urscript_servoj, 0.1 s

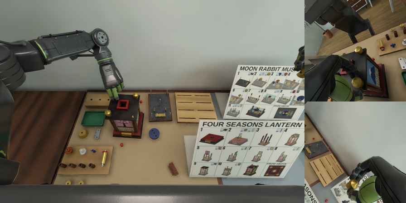R joints 94 95 -58 115 106 -85 1, 353 -397 455, 0 0 -100, 92 40 0, 18, tips 15 28 124, 24 61 125, 6 61 126, -10 43 56, -22 42 51. L joints 91 30 -106 68 129 -95 -123, 464 174 214, 0 -1 -100, 92 39 0, 33, tips 15 -23 124, 24 -70 126, 6 -71 125, -10 -40 65, -21 -39 59. Torso joints 473. Base. Head 0 55. Camera 95 -3 680, 57 0 -82, 0 -100 0
servoj([1.6406, 1.6542, -1.0156, 2.0091, 1.8465, -1.4826, 0.0193]) # right
rq_move(206) # right
set_thumb([0.015, 0.028, 0.124]) # right
set_index([0.024, 0.061, 0.125]) # right
set_middle([0.006, 0.061, 0.126]) # right
set_ring([-0.010, 0.043, 0.056]) # right
set_little([-0.022, 0.042, 0.051]) # right
servoj([1.5886, 0.5241, -1.8555, 1.1892, 2.2471, -1.6526, -2.1406]) # left
rq_move(168) # left
set_thumb([0.015, -0.023, 0.124]) # left
set_index([0.024, -0.070, 0.126]) # left
set_middle([0.006, -0.071, 0.125]) # left
set_ring([-0.010, -0.040, 0.065]) # left
set_little([-0.021, -0.039, 0.059]) # left
set_torso([0.473])
set_base([0.000, 0.000, 0.0000])
set_head([0.0010, 0.9605])

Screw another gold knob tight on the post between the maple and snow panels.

servoj([1.6411, 1.6535, -1.0147, 2.0102, 1.8465, -1.4836, 0.0206]) # right
rq_move(246) # right
set_thumb([0.016, 0.036, 0.122]) # right
set_index([0.023, 0.056, 0.123]) # right
set_middle([0.006, 0.057, 0.124]) # right
set_little([-0.021, 0.041, 0.052]) # right
servoj([1.5897, 0.5151, -1.8568, 1.1833, 2.2493, -1.6631, -2.1298]) # left
rq_move(204) # left
set_thumb([0.016, -0.031, 0.123]) # left
set_index([0.024, -0.064, 0.125]) # left
set_middle([0.006, -0.066, 0.125]) # left
set_little([-0.021, -0.039, 0.058]) # left
set_base([0.000, 0.000, 0.0003])
set_head([-0.0017, 0.9581])
